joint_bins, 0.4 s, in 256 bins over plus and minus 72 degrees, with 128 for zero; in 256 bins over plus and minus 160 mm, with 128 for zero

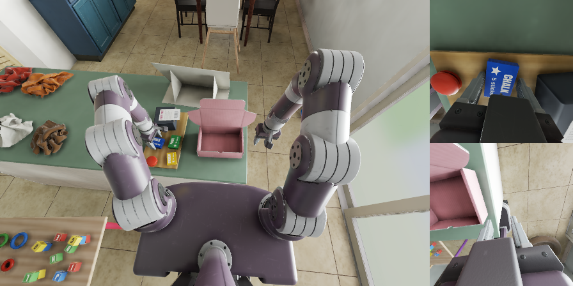R joints 4 31 22 111 16 16 -19, 397 -196 140, 0 7 -100, 0 -100 -7, 40. L joints 24 53 28 81 -1 18 55, 433 354 29, -1 0 -100, 98 -20 -1, 71. Torso joints 767. Base. Head 3 62. Camera 7 4 844, 47 2 -88, 5 -100 0

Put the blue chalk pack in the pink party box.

128 128 128 128 128 128 128 109 128 128 128 128 128 128 128 176 128 128 128 128 128 128
